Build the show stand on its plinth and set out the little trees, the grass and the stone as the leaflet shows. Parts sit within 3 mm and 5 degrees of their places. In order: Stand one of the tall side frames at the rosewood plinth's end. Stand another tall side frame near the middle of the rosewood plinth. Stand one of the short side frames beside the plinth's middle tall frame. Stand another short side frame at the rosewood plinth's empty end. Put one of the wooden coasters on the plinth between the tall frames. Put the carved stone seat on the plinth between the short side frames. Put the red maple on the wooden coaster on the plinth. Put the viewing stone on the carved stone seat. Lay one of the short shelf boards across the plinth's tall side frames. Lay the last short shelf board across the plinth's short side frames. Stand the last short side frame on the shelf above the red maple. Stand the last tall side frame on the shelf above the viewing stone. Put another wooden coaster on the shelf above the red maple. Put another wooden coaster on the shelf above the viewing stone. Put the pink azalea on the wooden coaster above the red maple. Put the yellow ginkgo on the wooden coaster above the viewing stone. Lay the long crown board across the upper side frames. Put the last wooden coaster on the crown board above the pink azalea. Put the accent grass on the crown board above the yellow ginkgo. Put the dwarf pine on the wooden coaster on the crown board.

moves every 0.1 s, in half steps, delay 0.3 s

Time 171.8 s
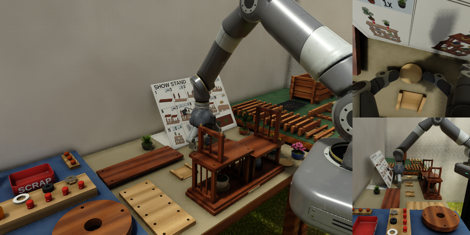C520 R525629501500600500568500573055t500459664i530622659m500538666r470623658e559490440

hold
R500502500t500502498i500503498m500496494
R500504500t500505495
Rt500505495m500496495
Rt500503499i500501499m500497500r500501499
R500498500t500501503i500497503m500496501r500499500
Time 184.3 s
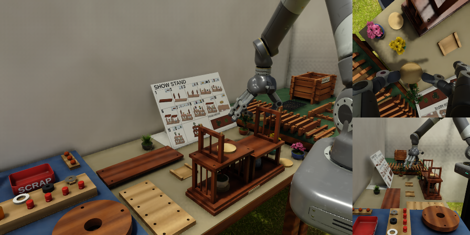C520 R583590498500600502400500505047t500463659i530607669m500534660r470608669e594460416

R472418421496540499500t500511495i500497502m500483493r500498501
R465440408496546499500
R459470396497552501500t500512495m500481493r500498501
R457498389497554501500i500498501m500480492r500498501
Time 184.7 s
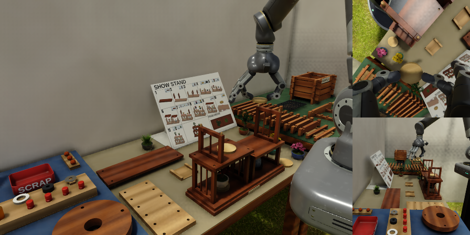C520 R577567484500600501405499530047t500463659i530604672m500534661r470604672e594452394

R462536399496548499500t500513495i500498501r500497501
R470568418496540499500t500513494i500497501m500479491r500497502
R479592444497530501500
R485600463499518502500t500514494i500497501m500478491r500497502
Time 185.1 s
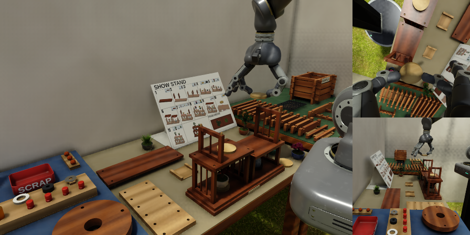C520 R568563461500600501423499564047t500463659i530601673m500534661r470602673e596449376

R492588478499508502500t500515494i500497501m500477490r500496501
R497568491499504502500
R499544497
R499526497t500515493i500498501r500499501
